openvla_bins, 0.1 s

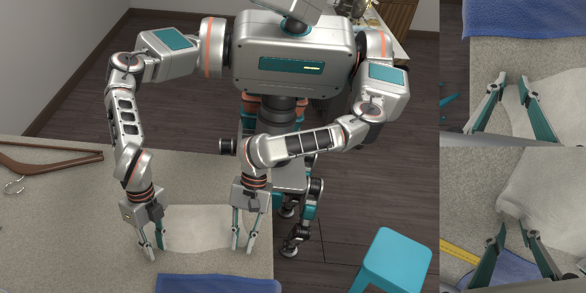R -166 263 963, 9 84 53, 63 -46 63, 29. L 59 258 985, -13 93 35, -96 -20 18, 26. Camera 836, 5 -78 -63

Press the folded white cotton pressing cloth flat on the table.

128 123 124 128 128 128 53 129 123 123 128 128 128 46
